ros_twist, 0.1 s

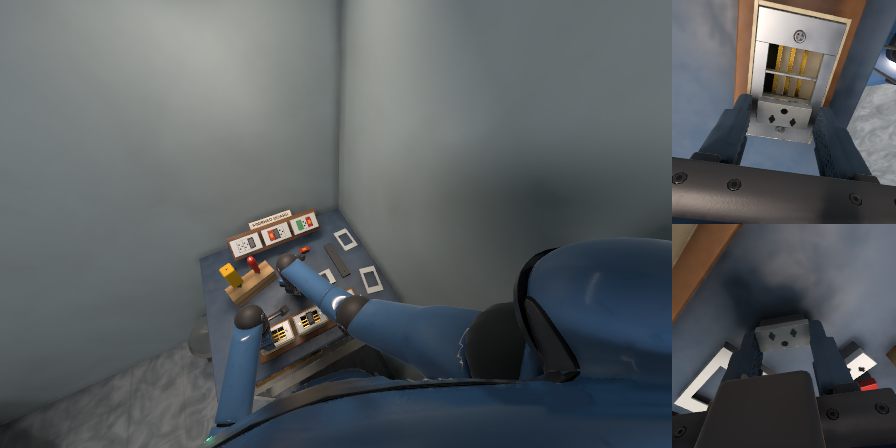R 509 31 30, 0 0 -100, 43 90 0, 46. L 348 154 70, 0 1 -100, -99 -17 0, 58. Base. Camera 103 -22 932, 60 -18 -78, -28 -96 0

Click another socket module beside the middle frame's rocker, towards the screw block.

right_twist: {linear: {x: -0.042, y: -0.019, z: 0.049}, angular: {x: 0.00, y: 0.00, z: -0.44}}
right_gripper: {position: 0.037}
left_twist: {linear: {x: 0.028, y: 0.025, z: 0.064}, angular: {x: -0.19, y: -0.03, z: 0.31}}
left_gripper: {position: 0.058}
cmd_vel: {linear: {x: 0.000, y: 0.000}, angular: {z: 0.00}}
